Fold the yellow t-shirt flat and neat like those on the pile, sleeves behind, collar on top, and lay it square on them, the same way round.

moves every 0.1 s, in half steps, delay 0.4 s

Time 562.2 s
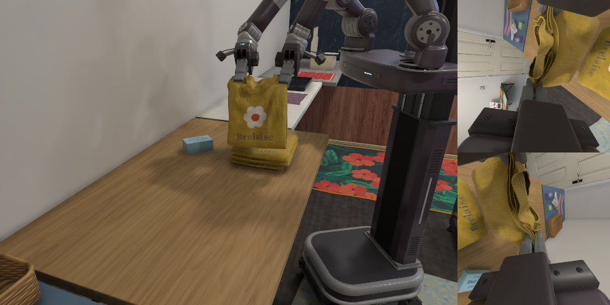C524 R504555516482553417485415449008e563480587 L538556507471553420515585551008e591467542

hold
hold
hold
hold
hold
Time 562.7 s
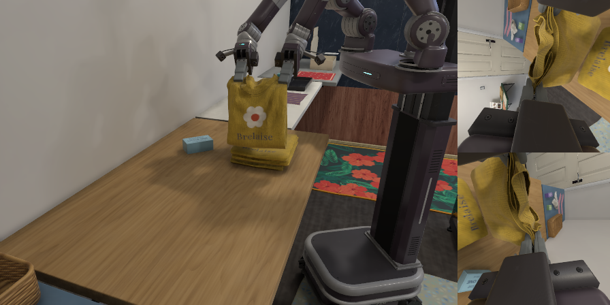C524 R504555517482553417485415449008e563480587 L538556507471553420515585551008e591467542

hold
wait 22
R502504500 L502504500
R502508500 L502510502
R502512500 L502514502
R500514502 L504516502500498502500
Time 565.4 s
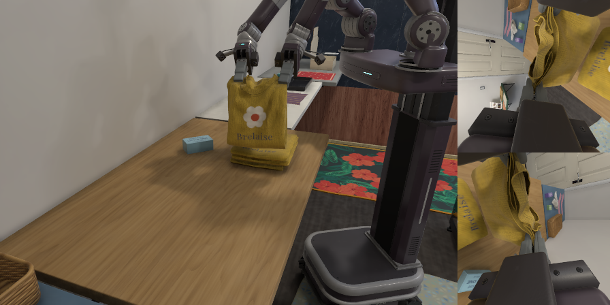C524 R504555517482553417485415449008e563480587 L538556507471553420515585551008e591467542

R500518502498498502500 L504518502
R502518502 L504518502498500500500
R502520502 L502520502498500500500
R502520504498500500500 L502520504
R503522506496500502500 L505522508496500502500
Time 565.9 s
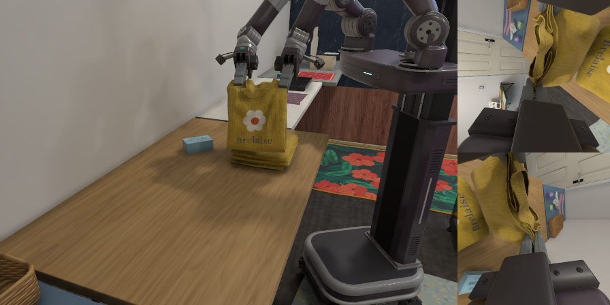C524 R504558517482553417485415449008e562482587 L538559507471553420514585551008e589469543

R505520510494500503500 L507522511494500503500
R506520516494500503500 L507522513494500503500
R506516520494500503500 L508516517494500503500
R508512523494500501500 L510512523
R511508527494500501500 L513508527496500500500
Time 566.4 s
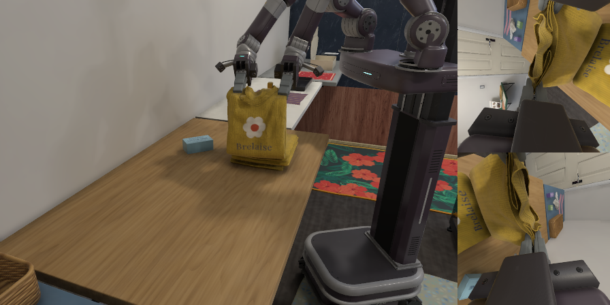C524 R504564517482551416487414451008e560486587 L539565509471550419514586549008e586474545

R511506529494500503500 L513508531494500501500
R511508531494500503500 L511508531494500503500
R511510531494500503500 L511512531494498503500
R511512529494500503500 L511514529496498502500
R511514529494500501500 L511514527496500502500
